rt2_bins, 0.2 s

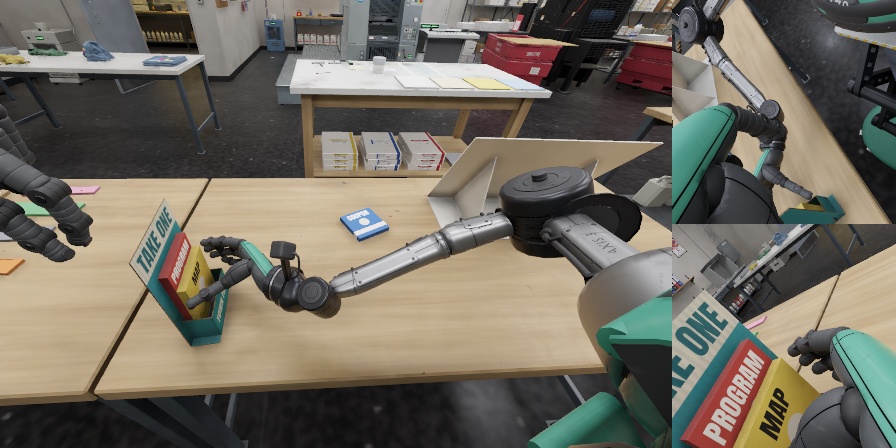R 472 61 122, 20 96 -19, 98 -20 0, 96, tips 16 -18 120, 20 111 121, 3 110 123, -13 108 119, -27 103 103. L 352 155 342, 4 4 -100, 37 93 5, 96, tips 16 13 123, 23 -104 125, 6 -106 125, -10 -40 66, -22 -39 60. Base. Camera 116 -33 491, 69 -31 -66, -38 -92 3

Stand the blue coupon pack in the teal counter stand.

0 126 122 129 128 128 128 0 128 128 128 128 128 128 129 128 128 128 128 128 128 128 128 128 128 128 128 128 128 1 128 128 128 128 128 128 128 128 128 128 128 128 128 128 128 128 128 128
